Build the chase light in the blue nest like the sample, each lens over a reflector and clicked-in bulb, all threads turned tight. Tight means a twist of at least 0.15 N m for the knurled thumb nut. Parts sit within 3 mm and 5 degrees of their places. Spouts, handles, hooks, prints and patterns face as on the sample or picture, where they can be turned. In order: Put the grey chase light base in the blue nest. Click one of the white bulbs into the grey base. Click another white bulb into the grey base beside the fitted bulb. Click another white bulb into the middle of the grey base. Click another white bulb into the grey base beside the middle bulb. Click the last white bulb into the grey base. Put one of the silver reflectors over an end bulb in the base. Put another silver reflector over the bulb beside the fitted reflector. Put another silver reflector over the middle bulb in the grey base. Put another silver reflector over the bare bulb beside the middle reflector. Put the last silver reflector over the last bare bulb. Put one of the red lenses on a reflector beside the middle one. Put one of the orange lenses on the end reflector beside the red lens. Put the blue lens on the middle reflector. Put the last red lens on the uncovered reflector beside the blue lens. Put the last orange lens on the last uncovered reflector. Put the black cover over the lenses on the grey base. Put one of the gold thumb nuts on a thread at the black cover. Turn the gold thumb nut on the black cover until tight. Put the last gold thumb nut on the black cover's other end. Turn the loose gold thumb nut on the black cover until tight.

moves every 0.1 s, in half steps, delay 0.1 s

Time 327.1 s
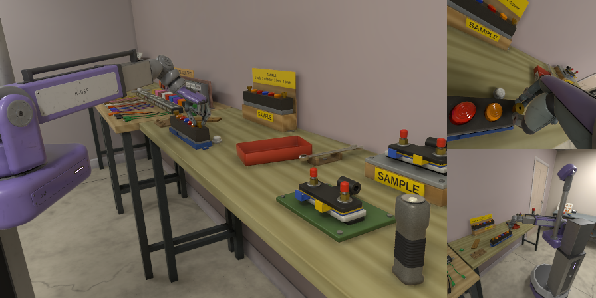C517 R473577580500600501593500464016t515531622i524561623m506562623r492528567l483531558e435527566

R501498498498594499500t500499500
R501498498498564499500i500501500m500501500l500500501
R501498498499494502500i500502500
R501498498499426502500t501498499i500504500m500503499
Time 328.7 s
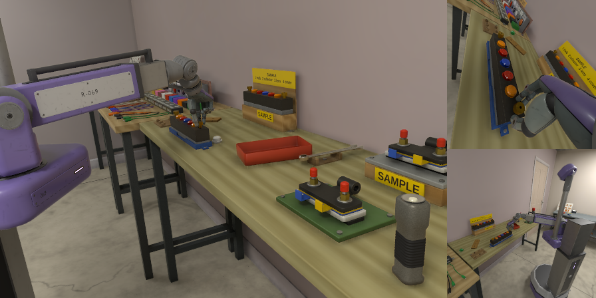C517 R473577579501600499512501599028t515526622i524569623m507569623r491531578l482532570e458527533

R502498499502458501500t499504500i500495500m500494500
R501498498t499504500i500495499m500498499
Rt500504500
Rt500504500i499500500
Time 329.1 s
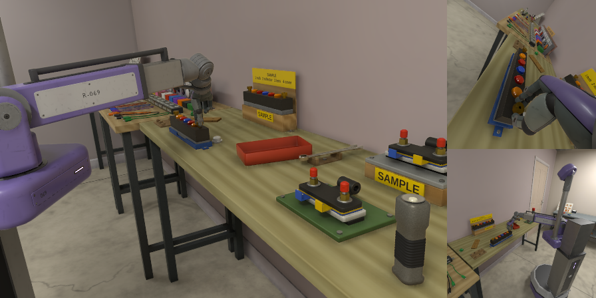C517 R473577579501600500486500599019t515530622i524564623m507564623r491532578l482532570e463527534

R499498498500508500500t501503499i499498500m499496499
R499498498500546500500t501509497i498494499m499492498r500499496l501499498
R498498499500588500500t502515494i498489497m499489496l501499496
R498498499500610500500t502516493r500499496l502499496
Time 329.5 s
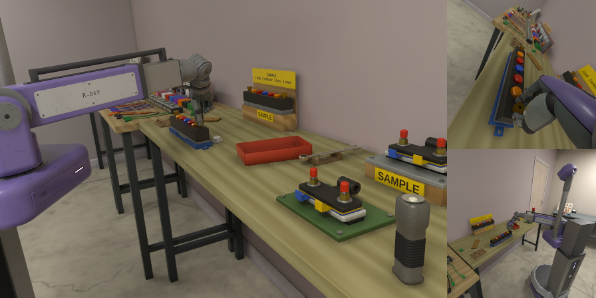C517 R473577579500600499508501600017t515532622i524564623m506563623r492531577l482532569e455527533

R499498498501614498500t502517494i499489498m500490497r500499496l502499496
R498498499501616498500r500499496l502500496
R498496499501616498500r500499496l501499496
R498498499501616498500t502516494m500490496r500499496l501499496
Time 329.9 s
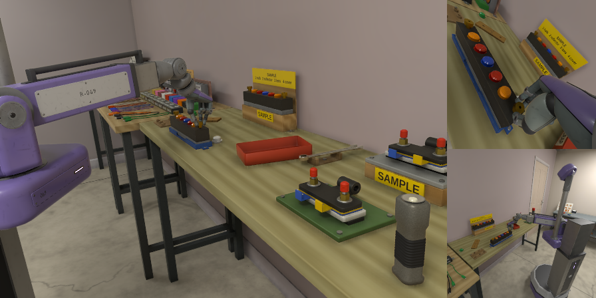C517 R473577579499600500578501563015t514532622i524563623m506562623r492530573l484531564e438527540

R500498500499616498500i498491498r500499496l500499496
R500498500499618498500
R500498500499618498500t502512496i499494499m499494498r500500497l500500499
R500498500498616499500t501504499i500498500m500498500r500500501l500500501
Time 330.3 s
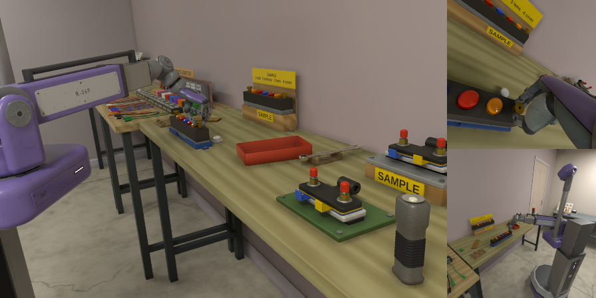C517 R473577579500600501599501484016t514531622i524562623m507561623r492529569l483530559e434527560

R500496500498614499500t500501500i500501500m500501500l500500502
R502496501498598499500t501500500i500501500r500500502
R502498501498566499500t501500499i500502500m500501499
R500498500498494501500m500501499
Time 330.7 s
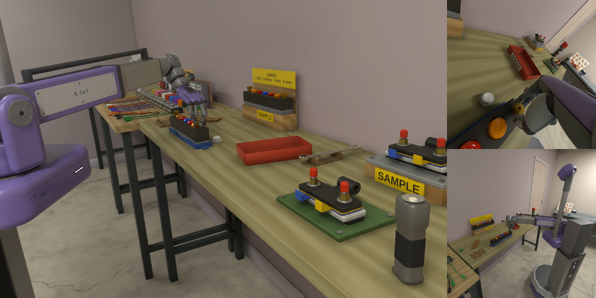C517 R473577580501600501563500422019t513529622i524563623m507563624r492529571l483530561e442527576

R499498498499426502500t501498500i500504500m500503500
R499498496500392500500t501494500i500506500m500507500r500501502l500500503
R499498498500384500500t501495501r500501503l500500504
R499498498500382500500t501498500i500503500m500504500r499502505l499502507
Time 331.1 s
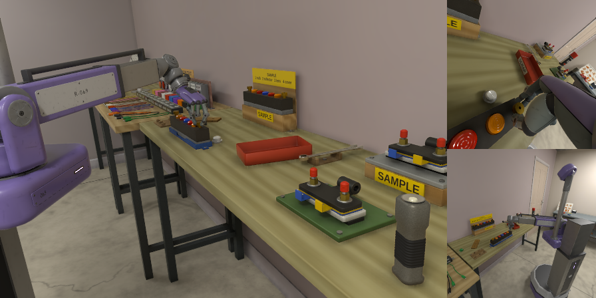C517 R473577580500600500593500462027t514526622i524568623m507568623r492529572l483530562e434527561

R499498498502384501500r499501503
R499498498502382499500m500499500r500501503l500501503
R501498496502384499500r500501502l500501502
R501498496502384501500l500501502
